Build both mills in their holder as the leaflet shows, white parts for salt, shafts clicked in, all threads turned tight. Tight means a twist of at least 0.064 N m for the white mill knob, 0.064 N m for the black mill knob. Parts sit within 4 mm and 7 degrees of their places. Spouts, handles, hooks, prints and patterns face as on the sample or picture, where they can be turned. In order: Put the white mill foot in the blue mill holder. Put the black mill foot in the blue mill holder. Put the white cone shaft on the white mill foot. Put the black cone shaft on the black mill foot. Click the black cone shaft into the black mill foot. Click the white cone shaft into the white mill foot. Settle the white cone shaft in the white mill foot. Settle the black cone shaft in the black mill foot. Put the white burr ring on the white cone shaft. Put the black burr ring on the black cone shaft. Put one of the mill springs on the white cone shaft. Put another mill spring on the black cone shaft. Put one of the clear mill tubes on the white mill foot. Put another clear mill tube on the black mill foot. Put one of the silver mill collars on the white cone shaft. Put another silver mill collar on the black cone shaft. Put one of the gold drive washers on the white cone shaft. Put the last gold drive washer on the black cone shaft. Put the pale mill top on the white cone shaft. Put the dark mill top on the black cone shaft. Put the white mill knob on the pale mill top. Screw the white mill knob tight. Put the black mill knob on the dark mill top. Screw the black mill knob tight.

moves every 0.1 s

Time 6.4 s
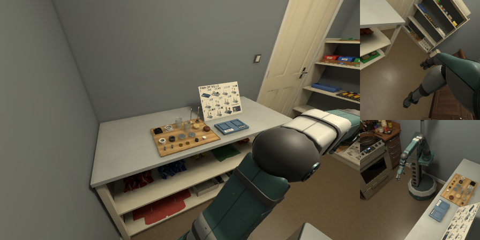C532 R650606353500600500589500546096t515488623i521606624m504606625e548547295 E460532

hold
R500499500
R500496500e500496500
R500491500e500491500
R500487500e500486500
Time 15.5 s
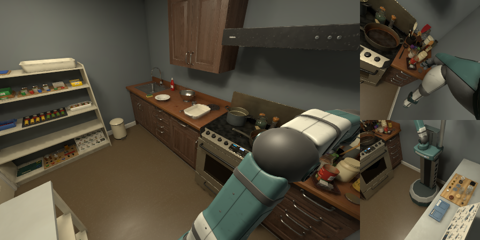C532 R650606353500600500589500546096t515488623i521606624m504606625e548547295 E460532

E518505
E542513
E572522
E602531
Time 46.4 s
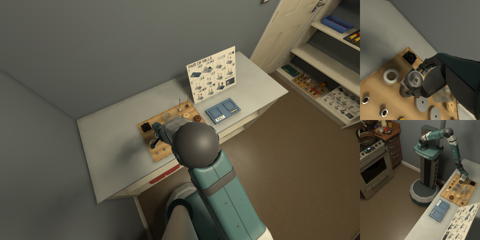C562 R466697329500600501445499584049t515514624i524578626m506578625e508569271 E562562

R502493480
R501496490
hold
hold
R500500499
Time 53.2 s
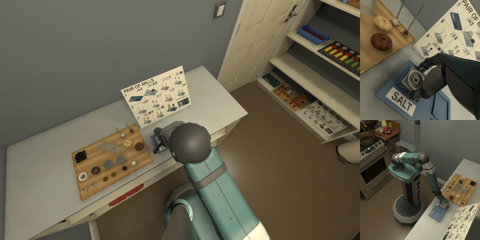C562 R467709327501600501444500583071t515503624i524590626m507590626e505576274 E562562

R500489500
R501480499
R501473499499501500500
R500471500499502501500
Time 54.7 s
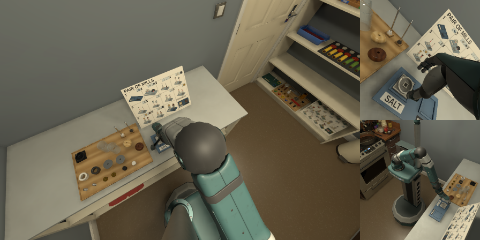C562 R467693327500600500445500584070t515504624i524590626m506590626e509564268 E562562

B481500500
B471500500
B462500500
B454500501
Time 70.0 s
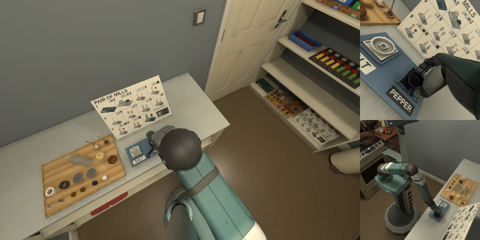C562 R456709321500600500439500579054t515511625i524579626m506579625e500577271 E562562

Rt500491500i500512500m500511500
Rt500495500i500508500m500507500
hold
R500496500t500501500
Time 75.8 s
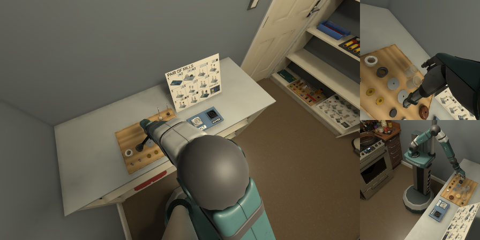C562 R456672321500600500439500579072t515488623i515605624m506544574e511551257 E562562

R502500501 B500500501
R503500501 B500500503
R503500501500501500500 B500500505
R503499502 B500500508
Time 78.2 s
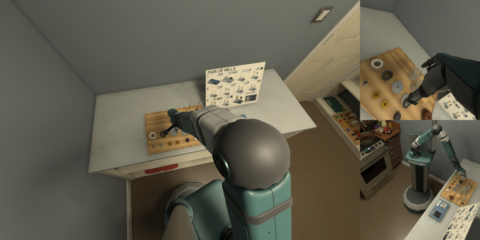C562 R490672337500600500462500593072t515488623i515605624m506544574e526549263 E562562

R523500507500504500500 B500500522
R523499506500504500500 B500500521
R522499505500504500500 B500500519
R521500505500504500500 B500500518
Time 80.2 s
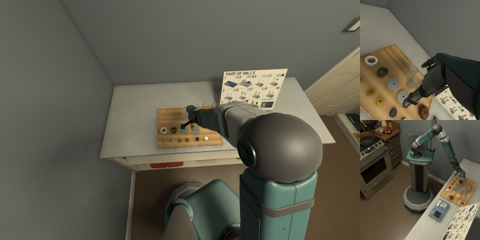C562 R513672343500600500478500597072t515488623i515605624m506544574e535548265 E562562

R499500499
hold
R500500500t500502501i500499501
R503500504500501500500t500517502i500489502
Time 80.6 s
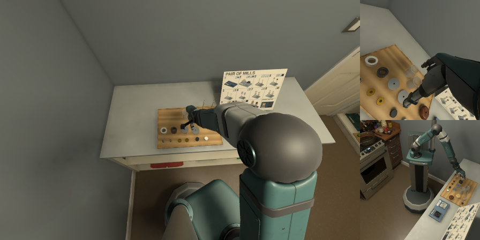C562 R513672343500600500478500597071t515488623i515604624m506544574e535548265 E562562

R507499509500503501500
R514499519500507502500t500512501i500485501
R522499530500510503500t500505500i500488500
R529499539500512504500i500490500
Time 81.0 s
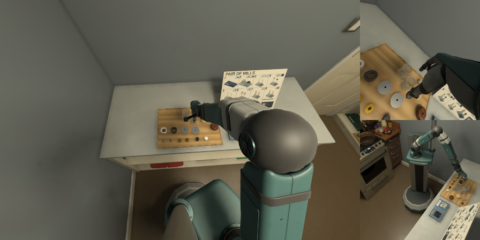C562 R519671353496600500488500599046t515504626i515587626m506544574e537551268 E562562

R533498544500514505500t500501498i500490500
R534498545500514505500t500506499i500489500
R535498545501513505500t500509500i500489500
R533499542501512504500t500510500i500488500
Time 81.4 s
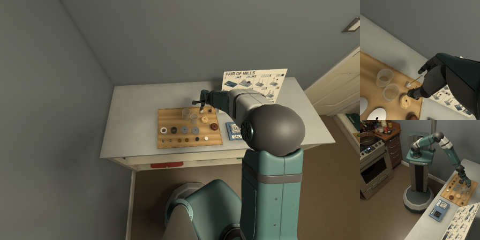C562 R532671372489599501508500600034t515510625i515575626m506543574e543559276 E562562

R529501537501510504500t500510500
R520505526501507503500t500509500i500493500
R511508513501504502500t500510500i500495500
R505506504t500511500
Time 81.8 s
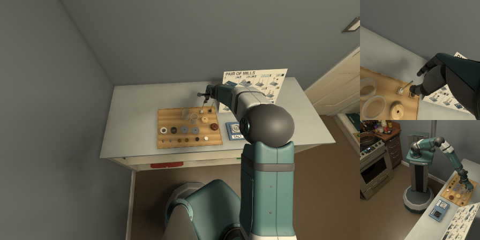C562 R539673381486599502517500599019t515521625i516567626m506543574e546566282 E562562

Rt500502499i500495499
Rt501506498i501492497m500500498
R500500499500500500500t500503500i499500500m500500501
Rm500500501
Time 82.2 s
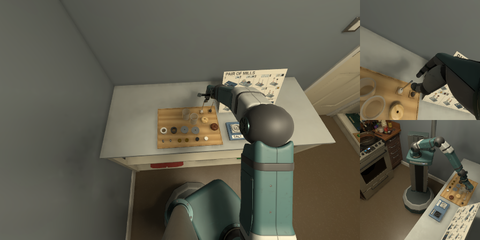C562 R539673381486599502517500598011t516527624i516562625m506543574e546567282 E562562

hold
Ri500502500
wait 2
R500503501
R500508503
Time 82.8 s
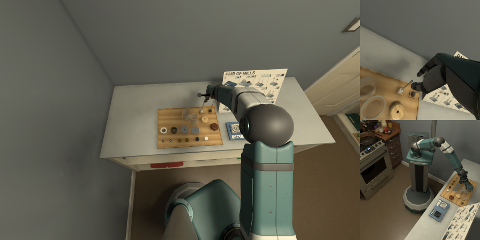C562 R539674382486599502517500598012t515528625i515565625m506544575e546567282 E562562

R499515504
R499520504
R499521503
R500519501
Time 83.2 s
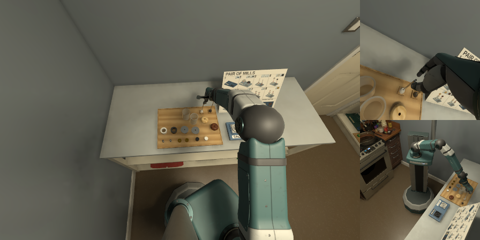C562 R539681383486599502517500599012t515528625i515565625m506544575e546573285 E562562

R500514500
R500510499
R500505500
hold
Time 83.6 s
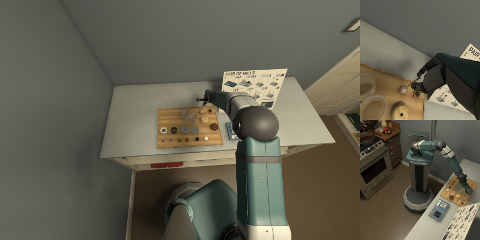C562 R539686383486599502517500599012t515528625i515565625m506544575e546576287 E562562

hold
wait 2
Rt500506500i500495500
hold
Rt500506500i500495500
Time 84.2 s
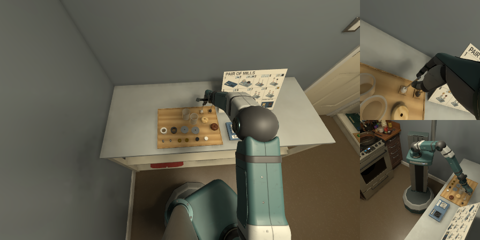C562 R539686383486599502517500599005t515533625i516561625m506543575e546576287 E562562

Rt500506500i501495500
Rt500506500i501495500
Rt500506500i501495500
Rt499506500i500495500
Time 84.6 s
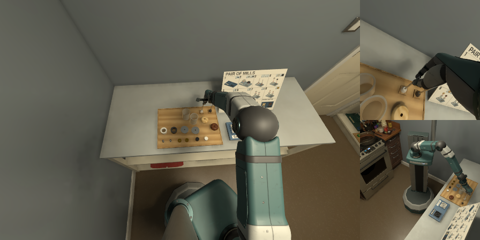C562 R539686383486599502517500599000t516538625i516557626m506543575e546576287 E562562

Rt500502499i500498500
Rt500506498i500495498m500500499
Rt501507497i501492497m500500497
Ri501493497
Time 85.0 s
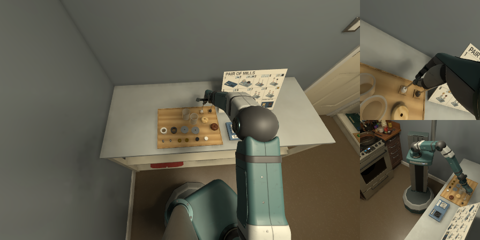C562 R539686383486599502517500599000t515539625i516556626m506544573e546576287 E562562

R500497499t501508498i501492498m500500497
R500493499m500500497
R501486498m500500497
R502481496500499499500
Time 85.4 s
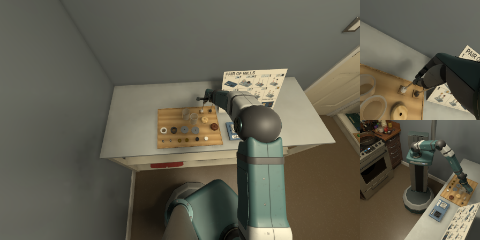C562 R539682383486599503517500599000t515539625i516555626m506544569e546574286 E562562

R506479489m500500497
R510482480499499498500
R516487471499498496500
R521493466499497495500t501508497m500500497
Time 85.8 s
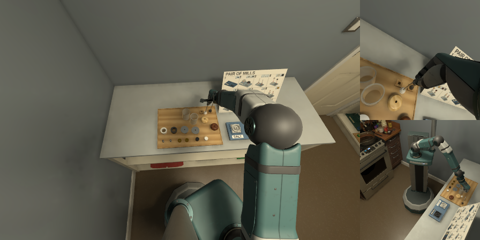C562 R544676374490599502515500599000t515539625i516555626m506544567e548564280 E562562

R527497465499496494500t501507498i501493498m500501498
R533499467498496493500i501494498
R537500469498496492500t501505498i501495498m500500501
R539500470499496492500
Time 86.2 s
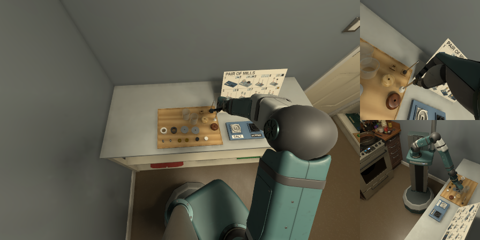C562 R558675360500600500509500600000t515539625i516556626m506544566e553557274 E562562

R538500471499496492500m500499502
R536500474499497492500
R531500479499497493500
R526500482499498495500
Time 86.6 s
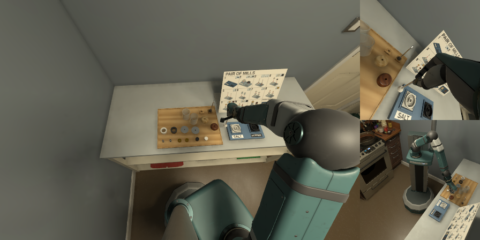C562 R572676350511599500504500600000t515539625i516556626m506544567e559553270 E562562

R519499487499499496500
R513500491
R508500496
R504500498500500499500
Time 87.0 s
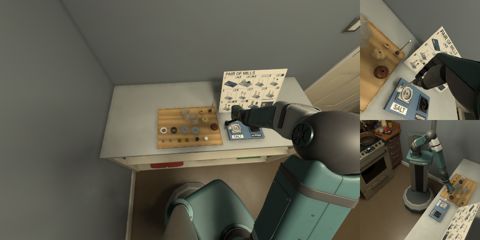C562 R577675347514599499504500600000t515539624i516556626m506544567e561551268 E562562

hold
hold
hold
hold
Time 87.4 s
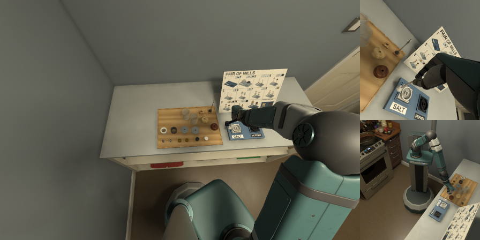C562 R578675347514599499504500600000t515539624i516556626m506544567e561551268 E562562

hold
hold
hold
hold
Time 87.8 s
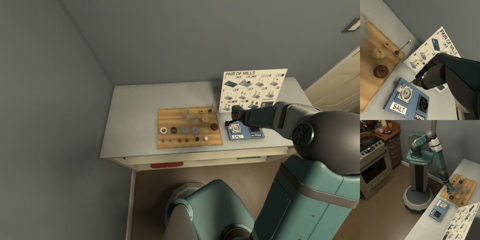C562 R578675347514599499504500600000t515539624i516556626m506544567e561551268 E562562

hold
R502500500
R504500501500501500500
R509500502500502500500
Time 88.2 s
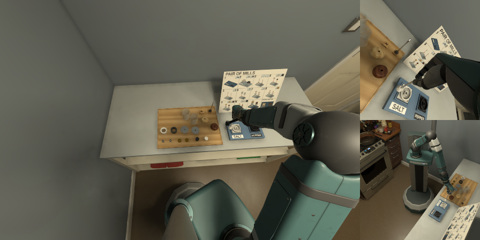C562 R579676347514599499505500600000t515539624i516556626m506544567e561551268 E562562

R514500503500502500500
R519500504500503500500
R521500504500504500500
R520501504500504500500
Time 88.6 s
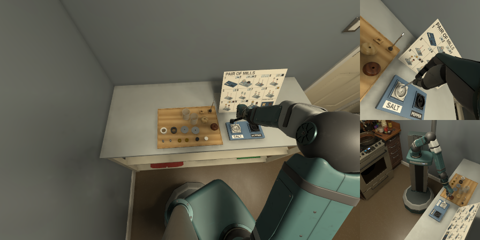C562 R586676349514599498509500600000t515539624i516556626m506544567e564553269 E562562

R517503503500503500500
R512506502
R507506501
R504506500
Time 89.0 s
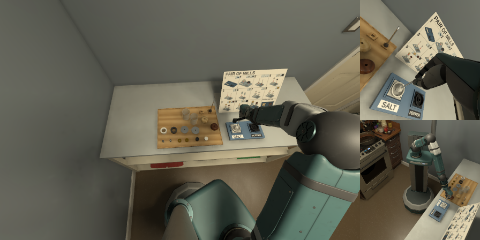C562 R590678350514599498512500599000t515539625i516556626m506544567e567555270 E562562

R502505500
R500504500
R500502500
R502500499500501500500
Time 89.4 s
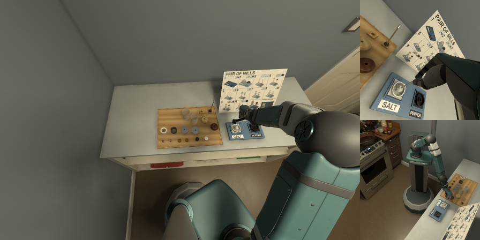C562 R591680350514599498512500599000t515539624i516556626m506544567e567557271 E562562

R505499498
R508499497500502500500
R509499496
R507499497500502500500
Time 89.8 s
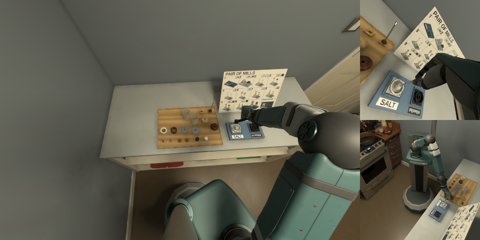C562 R594679349514599497514501599000t516539625i516556626m506544567e568556271 E562562

R506499497
hold
hold
hold
R500501500
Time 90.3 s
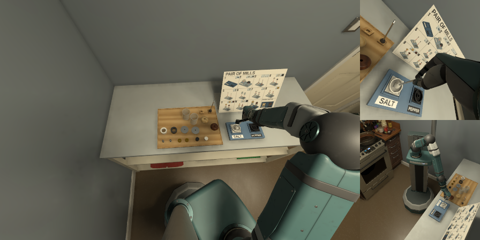C562 R595679349514599497515501599000t516539625i516555626m506544567e569556271 E562562

R500503500
R500504500
R500503500
hold
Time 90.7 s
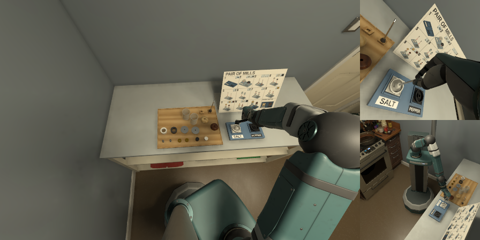C562 R595681349514599497515501599000t516539625i516555626m506544567e569557271 E562562

hold
hold
Rt500503499i501497499
Rt500499500i500499500
Rt500498500i500502500
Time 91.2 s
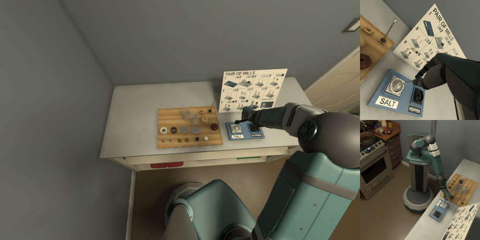C562 R595681349514599497515501599000t515538625i517556626m506544567e569557271 E562562

Rt500496500i499504500
Rt500490500i499511500m500500502
Ri499509500m500499503
Rt500494500m500499504
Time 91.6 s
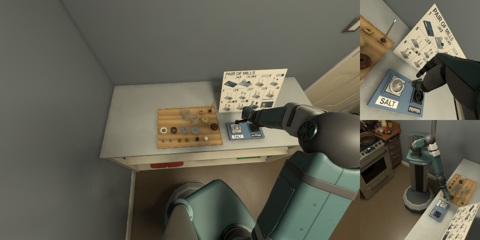C562 R595681349514599497515501599008t515530625i516564626m506543569e569557271 E562562

Rm500499503
Rm500500502
Rm500500502
R500497500
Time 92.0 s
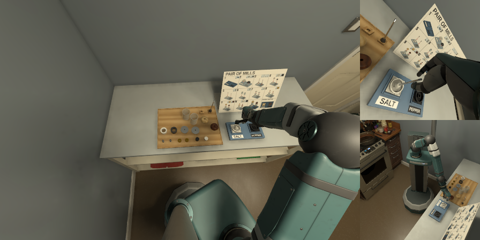C562 R595681349514599497515501599011t515528625i515566626m506543573e569557271 E562562

R500491500i500499500m500501502
R498483501
R495474505501501501500
R486476513501502503500
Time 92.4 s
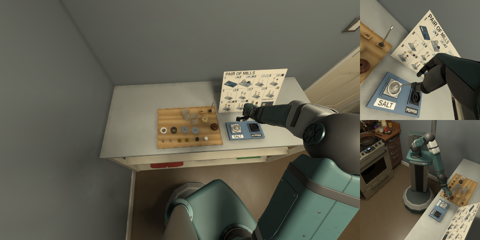C562 R593672350513599498516500599011t515528625i515565626m506543574e568554268 E562562

R474486523502502506500
R465496531503503508500
R462500534503504509500
R461500533503504509500
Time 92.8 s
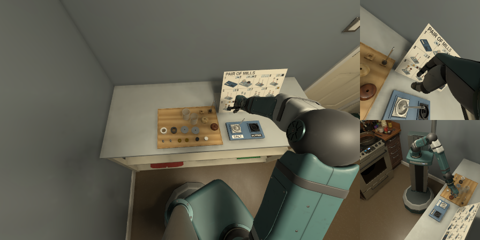C562 R578671363502600501520499598011t515528625i516565626m506544574e563555271 E562562

R461499533503504509500
R461500533502504509500
R461500534502505509500
R465501531502505508500
